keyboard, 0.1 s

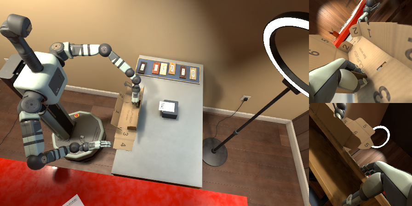R -251 1344 419, 66 75 10, 74 -66 11, 81, tips 13 -11 103, 18 90 104, 4 90 106, -11 90 102. L -63 1306 745, 1 100 -2, 2 2 100, 0, tips 13 -31 103, 18 -41 104, 4 -42 104, -10 -43 102. Base. Camera 2179, 6 86 50, 100 -7 0

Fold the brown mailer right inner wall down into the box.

R> d6 f5
